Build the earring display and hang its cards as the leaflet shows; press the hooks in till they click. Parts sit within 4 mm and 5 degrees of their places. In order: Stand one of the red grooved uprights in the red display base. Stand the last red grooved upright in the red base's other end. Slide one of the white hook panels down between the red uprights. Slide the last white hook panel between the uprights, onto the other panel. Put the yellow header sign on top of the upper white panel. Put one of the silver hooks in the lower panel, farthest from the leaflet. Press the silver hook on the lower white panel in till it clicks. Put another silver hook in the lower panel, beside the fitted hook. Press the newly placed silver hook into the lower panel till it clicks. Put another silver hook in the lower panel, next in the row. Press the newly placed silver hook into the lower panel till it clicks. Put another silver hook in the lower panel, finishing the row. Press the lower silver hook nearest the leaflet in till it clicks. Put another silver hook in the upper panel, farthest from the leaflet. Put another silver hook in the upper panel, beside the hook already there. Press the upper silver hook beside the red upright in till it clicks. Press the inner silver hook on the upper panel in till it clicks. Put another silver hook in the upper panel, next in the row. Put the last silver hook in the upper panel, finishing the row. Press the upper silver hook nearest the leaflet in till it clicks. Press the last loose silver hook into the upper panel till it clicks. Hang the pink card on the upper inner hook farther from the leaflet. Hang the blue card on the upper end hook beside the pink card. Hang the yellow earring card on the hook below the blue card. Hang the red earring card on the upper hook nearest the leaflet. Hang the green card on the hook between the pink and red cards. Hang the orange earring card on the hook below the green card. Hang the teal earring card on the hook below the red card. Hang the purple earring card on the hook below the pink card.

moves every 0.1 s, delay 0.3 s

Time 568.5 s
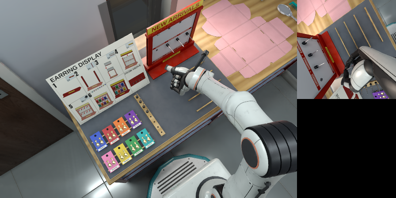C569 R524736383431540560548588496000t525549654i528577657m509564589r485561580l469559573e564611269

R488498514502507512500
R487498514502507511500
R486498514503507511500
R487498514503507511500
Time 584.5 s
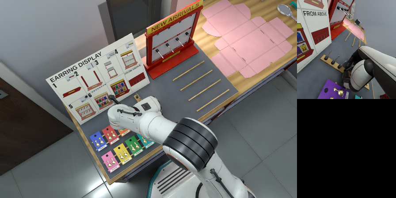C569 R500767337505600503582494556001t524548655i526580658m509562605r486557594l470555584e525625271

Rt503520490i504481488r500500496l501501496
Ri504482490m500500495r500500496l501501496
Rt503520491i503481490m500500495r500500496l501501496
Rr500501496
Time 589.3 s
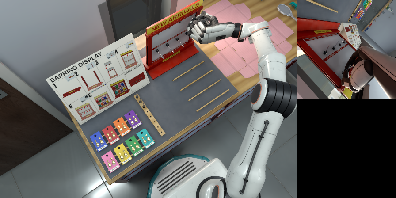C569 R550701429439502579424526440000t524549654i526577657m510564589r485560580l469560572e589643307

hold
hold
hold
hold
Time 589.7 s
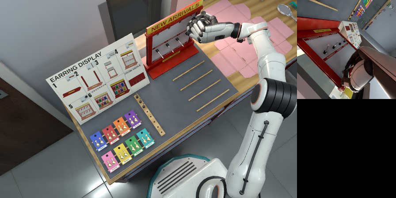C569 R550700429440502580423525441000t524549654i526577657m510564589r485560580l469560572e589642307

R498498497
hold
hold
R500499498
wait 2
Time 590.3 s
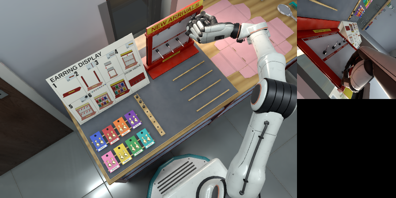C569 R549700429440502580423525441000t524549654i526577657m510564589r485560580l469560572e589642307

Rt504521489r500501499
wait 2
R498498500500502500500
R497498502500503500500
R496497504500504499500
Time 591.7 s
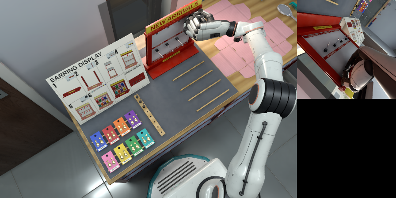C569 R547700434445503583420525446000t525549654i526578657m510564589r486561579l469560572e586641306

hold
R498499501
R497499499
R497500500
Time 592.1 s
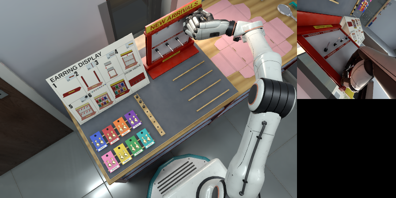C569 R546700434445503583420525446000t525549654i526578656m510564589r486561579l469560572e586642307

R498501501
R498502501t502520490
R499503500
R500503499
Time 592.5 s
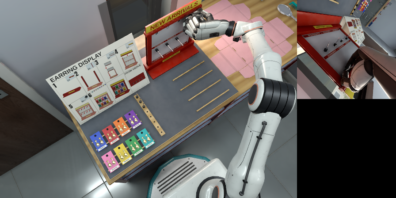C569 R546700434445502583420525446000t525549654i526577656m510564589r486561579l469560572e586641307

R500502498
R500502497
hold
hold
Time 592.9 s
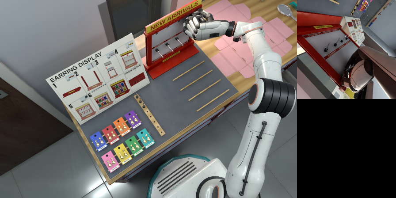C569 R547700434445502583420525446000t524549654i526577656m510564589r486561579l469560572e586641307

R498500501
R497498503
R497498502
R497498502
hold
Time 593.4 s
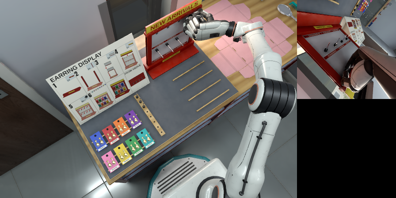C569 R546700434445503583420525446000t524549654i526578656m510564589r486561579l469560572e586642307

hold
hold
R498499500t501511495i502491495
R499499499t499500500i500499500
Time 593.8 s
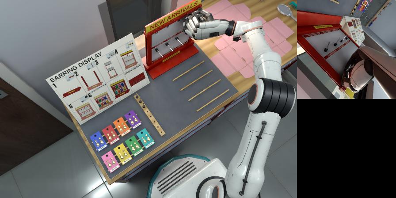C569 R546700434445503583420525446000t525549654i526577656m510564589r486561579l469560572e586642307

Rt500499500i500501500
Rt500498500i500501500
R499498499t501498500i500502500
Rt500498500i499503500
Rt500496500i499509500m500499506r500498505l501498505
Rt500495500i499510500m500498510l500498504
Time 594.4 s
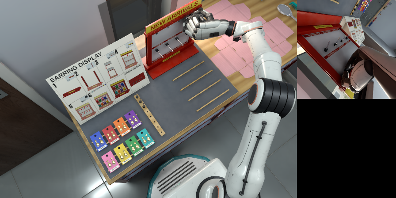C569 R546700434445503583420525446003t524547654i526579656m510564589r486561579l469560572e586641307

Ri499509501m499498511r500496506l501497508
Rt499497501i499505501m499500508r500499507l500499505
Rm499500506l501500505
Rr500500506l501500502
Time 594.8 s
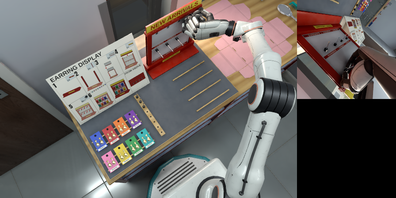C569 R546700434445502583420525446010t525543654i525588656m510562597r486559584l469558576e586641307

R499499499t499499501i499500501m500500503r500500503l501500502
Ri499499501r500500503l500500502
Ri500498501r500500502l500500502
Rt500500501i500497501l500499502
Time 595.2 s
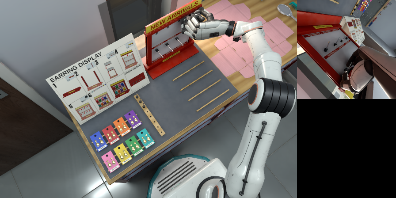C569 R546700434445502584419525446013t524542654i525591656m509561604r486557591l470557582e586641307

Ri500497500
Rt500501501i500497500l501499501
Rt499495500i499503500
R500498498t499489501i499509499
R501498496t498487501i498511499
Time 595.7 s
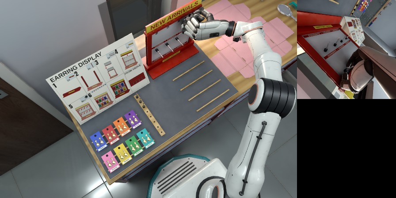C569 R546700434445503583419525446011t524542655i525588657m509561605r486557594l469556584e586641307

R505498491t499489500i499507499
R508498486500499499500t499494499i500501500
R510496479501496497500t500500499
R509495474503493494500t501506499
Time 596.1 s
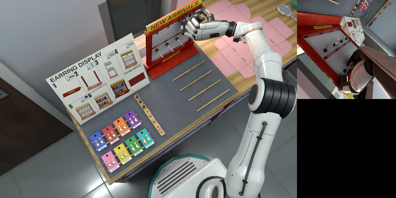C569 R547700432445502584419525446028t523531656i524598656m509562605r486557594l470555585e586640306

R505493472505489490500t501507500i500499500
R500491470506485487500t501506500
R496491470506483485500
R492492469506482484500
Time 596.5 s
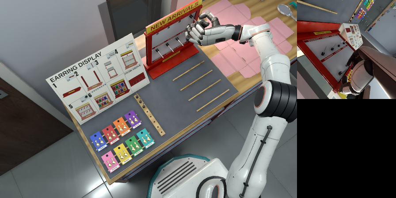C569 R551699422438504578427535440024t523533654i524597656m509562605r486557594l470555585e588635301

R489494469507481484500
R487496470507482484500
R486499471506482484500
R484501471506481484500
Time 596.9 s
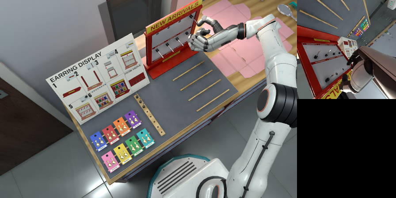C569 R547696408422513561454555430021t524536655i524597656m509562605r486557594l470555585e586630296

R483503471507481484500
R482504472507482484500
R481506473507482483500
R481507474507482483500
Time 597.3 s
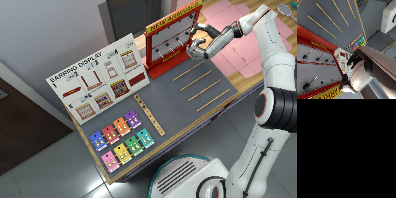C569 R541698395413527541488570430021t524536655i524597656m509562605r486557594l470555585e580624291

R480509474506482484500
R480510474506482484500
R479511476507482484500
R479512476507483484500
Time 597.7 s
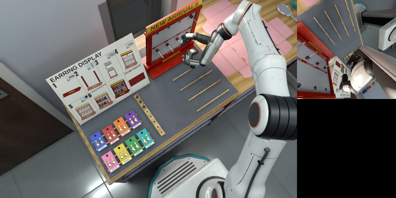C569 R533702383413544522523576439021t524536655i524597656m509562605r486557594l470555585e573619285

R479513477506483484500
R479514477507483483500
R479515479507483484500
R479516479507483484500
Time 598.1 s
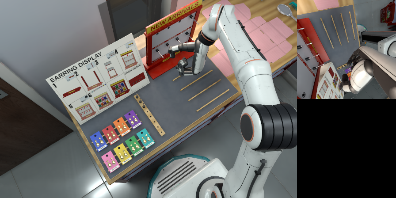C569 R524709372422563506555572458021t524536655i524597656m509562605r486557594l470555585e565615278

R479517479507483484500
R478517479507483484500
R479519480507483484500
R478520481507483484500
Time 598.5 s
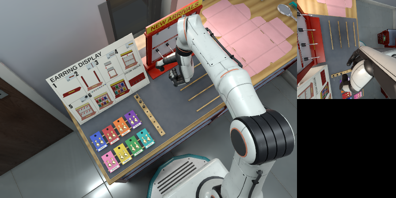C569 R516718362439579496579559484021t524536655i524597656m509562605r486557594l470555585e558613272

R479521481507484485500
R479522481507483485500
R480523482507483485500
R481523483507484485500
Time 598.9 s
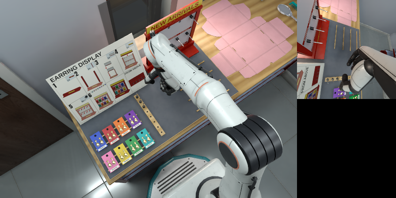C569 R508727354462592492591539512021t524536655i524597656m509562605r486557594l470555585e551613269

R482523484507485486500
R484523486506485487500
R488520489505487489500
R491517492505490491500
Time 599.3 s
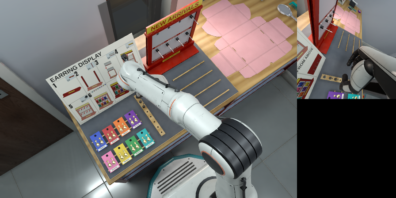C569 R500738347486599496591515538021t524536655i524597656m509562605r486557594l470555585e541616268

R494514494504492493500
R496512495503494495500
R498508497502496497500
R499504498501498498500
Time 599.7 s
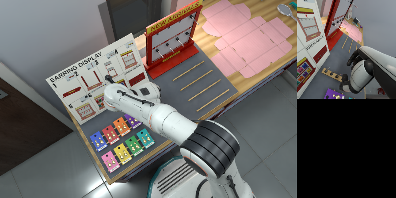C569 R496746343501600502585498553021t524536655i524597656m509562605r486557594l470555585e533619268

R501501499500499499500
hold
hold
hold
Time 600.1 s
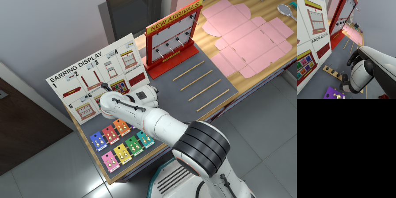C569 R495749343505600504582494557021t524536655i524597656m509562605r486557594l470555585e530621268

hold
R502499501
R503499501
hold
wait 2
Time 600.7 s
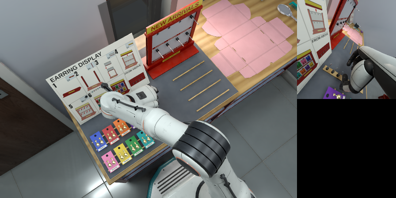C569 R496749343505600504582494557021t524536655i524597656m509562605r486557594l470555585e530621268

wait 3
R501505500t500504500i500495500
R501511500
R501519500i501495500
R501525499t501502500i501495500
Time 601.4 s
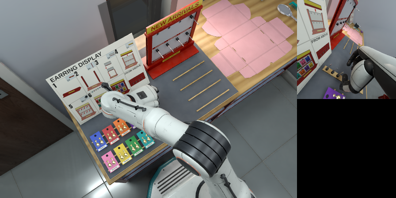C569 R496750343505600504582494557020t524537655i524596656m509562605r486557594l470555585e530621268

R501527499t501502500i501495500
R501525500t500502500i500495500
R501519500t500503500i500495500
R501512499t500503500i500495500
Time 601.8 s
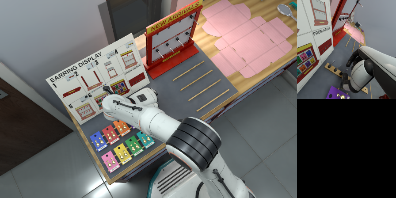C569 R496760343505600504582494557013t525541655i525590657m509561605r486557594l470555585e525625272

R502505499t500504500i501495500
Rt500504500i501495500
Rt500504500i501495500
Rt500504500i500495500
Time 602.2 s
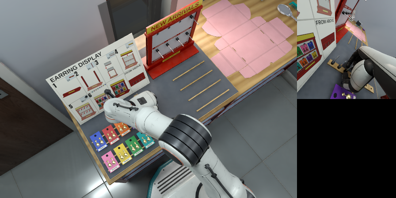C569 R496766343505600504582494557007t525545655i525584657m509561605r486557594l470555585e523628274

Rt500504500i500495500
Rt500502498i500496498
Rt501510495i502490494m500500496r500501496l500501497
Rt502517491i503483489m500500495r500500496l501500496
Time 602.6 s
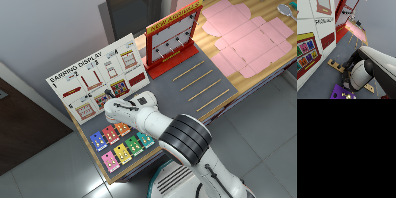C569 R496766343505600504582494557001t524548655i526580658m509561605r486557594l470555585e523628274

Rt503519490i504482488r500500496l501501496
Rt503521490i504482489m500500495r500500496l501501496
Ri504482490m500500496r500500496
R501497500t502517493i503486493m500500496r500501496l500501497
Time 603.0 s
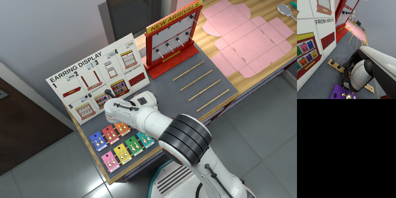C569 R496766343505600504582494557000t524549654i526577655m509562601r486557590l470556581e523628274

R501494500500500501500t502513495i502489495m500500496r500501496l500501497
R503487501499503503500t501510496i501492497m500500496r500501496l500501497
R507481502497506506500m500500496r500501496l500501497
R512476505495510510500m500500496r499501496l500501497
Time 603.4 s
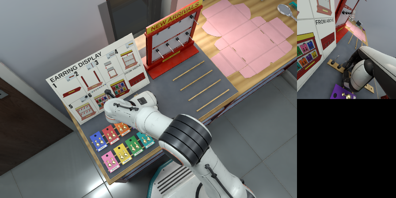C569 R496766343505600504582494557000t524549655i527578656m509562596r486558585l470558577e523628274

R516473508494514513500
R520472511493517515500t502512495i502489494m500502498r499502498l500501498
R522474513492517516500t503514494i503487493m500502498
R523476515492517516500t503516492i503485491r500502499
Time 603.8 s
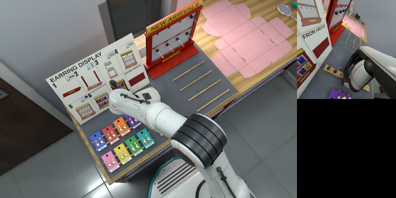C569 R499756345491600498589509544000t524549655i526578657m509562591r486559581l469559573e533621273

R524477516492518516500t503514494i503487493m500501499
R523478517492518516500t503516493i503486492
R523479518492517516500t503518491i503484491
R522480519492517516500t503520490i501482489
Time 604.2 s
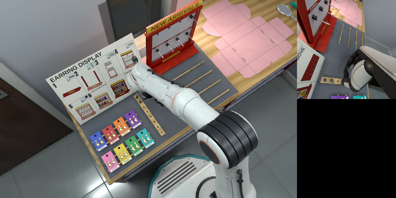C569 R507745351466594492592535517000t524549655i526578656m509564589r486561580l469560572e546616273

R521481520492517517500i499481488
R520482520492517516500t506520489
R520482520492517516500
R519483521493518516500
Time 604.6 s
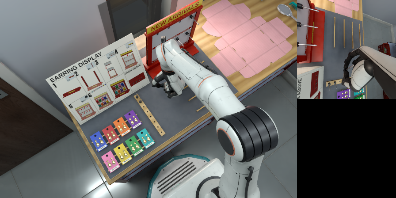C569 R515736360442581494581558487000t522550654i530578657m509564589r486561580l469560572e556616277

R518483521493518516500i504482489
R517484522492517517500
R516484522493517517500
R515485522493517516500
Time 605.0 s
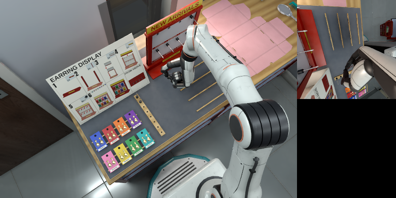C569 R522727370424564504558571460000t525550655i526578656m509564588r486561579l469560572e563618283

R514485522493517516500
R513486523493518517500
R512486523493518517500
R511485523493517517500
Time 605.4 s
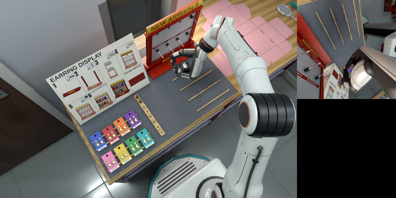C569 R528720381413546519527576440000t525550655i526578656m509564588r486561579l469560572e571622290

R510486523493517517500
R509487523493518517500
R508487523493518516500
R507486524493518516500
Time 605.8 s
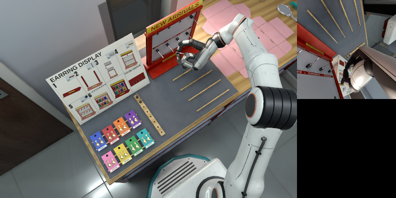C569 R533712393412527538490570429000t525550655i526578656m509564588r486561579l469560572e578627295

R505487524493518516500
R504488523494517516500
R502489522494516515500
R500491519495514513500
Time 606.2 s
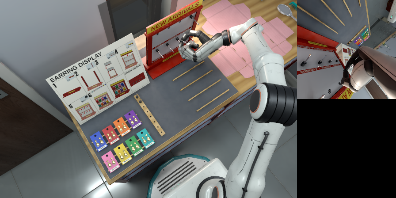C569 R536706406420512559456554429000t525550655i526578656m509564588r486561579l469560572e582631298

R499493516496512510500
R498495512496510508500
R497496509497507506500
R497498505499505504500
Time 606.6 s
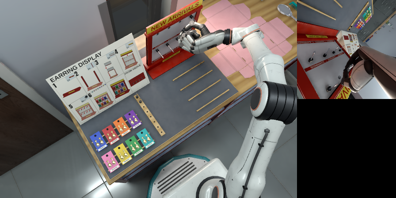C569 R538701416433503574432537437000t525550654i526578656m509564588r486561579l469560572e583633300

R498499502500503502500t503519490i503484490
R499499499500501501500t503517491i503486492
R499499498t502513494i501489495m500501499r499501498l500501499
Rt503509496i497492496
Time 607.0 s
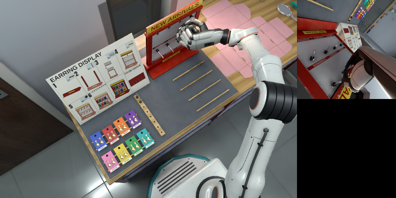C569 R537700420439501579425531441000t525550654i527578656m509564589r486561579l469560572e583633300

Rr500501499
Rm500499501l501499501
hold
hold
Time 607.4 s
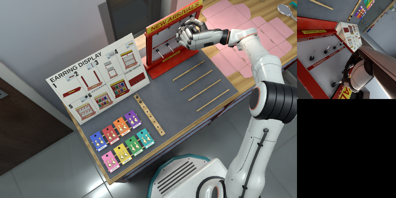C569 R537700420439501579425530441001t525549655i526578657m509565588r485561578l468561571e583633300

hold
R499498498
hold
R499499498
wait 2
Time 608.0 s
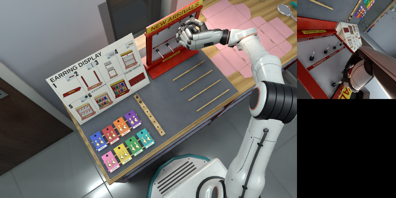C569 R537700420439501579425530441001t526549655i526578657m509564589r486562579l469560572e582633300

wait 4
R499498500500502500500
R497498502500504500500
R496497504501505501500
R496497504501505501500
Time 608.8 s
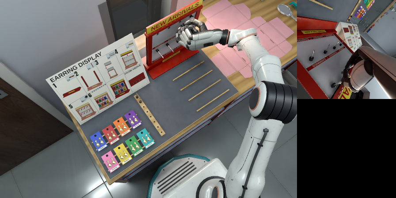C569 R537700420439501579425530442001t526549655i526578657m509564589r486562579l469560572e582632300

R497498504500504500500t501511495i502491495
R497498504t501512494i502490494
R496499504
R496499503
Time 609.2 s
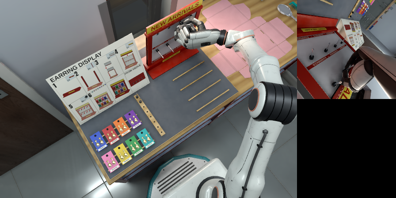C569 R535700423445500583421530447000t526549655i526578657m509564589r486562579l469560572e581631299

R497499503
R498498502
R499498502t501512495i502489495
hold
